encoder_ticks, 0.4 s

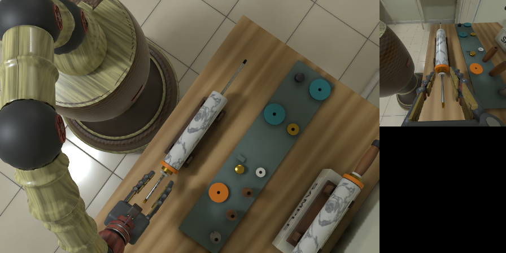R joints 46 16 42 89 34 73 24, 413 -182 113, 3 73 -68, 100 -3 1, 42. Torso joints 243. Base. Camera 467 -99 1352, -6 7 -100, 83 56 -1
2570,2226,2521,3064,2432,2882,2317,42,243,0,0,2048

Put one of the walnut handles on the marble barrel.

2484,2126,2521,3114,2400,2753,2344,42,243,0,0,2048
